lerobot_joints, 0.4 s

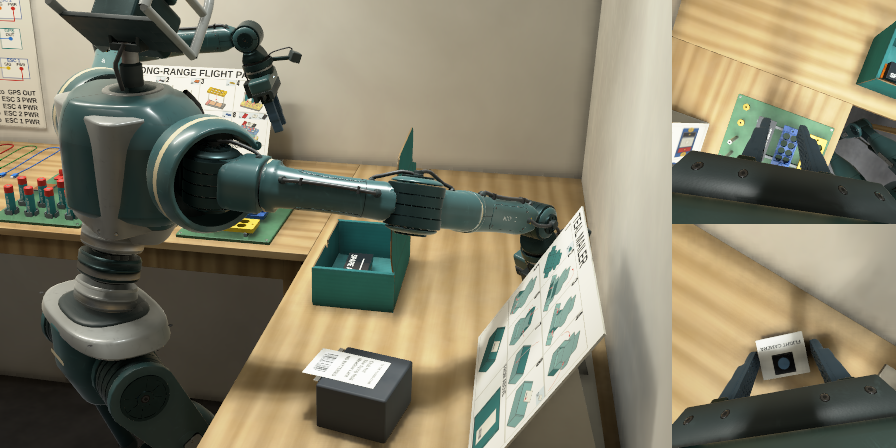R joints 84 48 -107 55 95 -50 11, 628 -441 16, 36 -1 -93, -5 -100 -1, 70. L joints 113 62 -102 105 99 -78 2, 489 275 229, 26 -15 -95, -65 -76 -6, 37. Torso joints 408. Base. Camera -537 -1358 779, 54 75 -38, 81 -59 0
{"right_j1.pos": 84.4, "right_j2.pos": 48.5, "right_j3.pos": -106.5, "right_j4.pos": 55.4, "right_j5.pos": 95.3, "right_j6.pos": -50.1, "right_j7.pos": 10.8, "right_grip.pos": 64, "left_j1.pos": 113.3, "left_j2.pos": 62.1, "left_j3.pos": -102.0, "left_j4.pos": 105.1, "left_j5.pos": 98.7, "left_j6.pos": -78.3, "left_j7.pos": 1.9, "left_grip.pos": 34, "t1.pos": 407.8, "forward.pos": 0.0, "left.pos": 0.0, "turn_left.pos": 0.0}

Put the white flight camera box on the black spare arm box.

{"right_j1.pos": 84.4, "right_j2.pos": 48.5, "right_j3.pos": -106.5, "right_j4.pos": 55.4, "right_j5.pos": 95.3, "right_j6.pos": -50.2, "right_j7.pos": 10.8, "right_grip.pos": 58, "left_j1.pos": 113.3, "left_j2.pos": 62.1, "left_j3.pos": -102.0, "left_j4.pos": 105.1, "left_j5.pos": 98.7, "left_j6.pos": -78.3, "left_j7.pos": 1.9, "left_grip.pos": 34, "t1.pos": 407.8, "forward.pos": 0.1, "left.pos": 0.1, "turn_left.pos": 0.0}
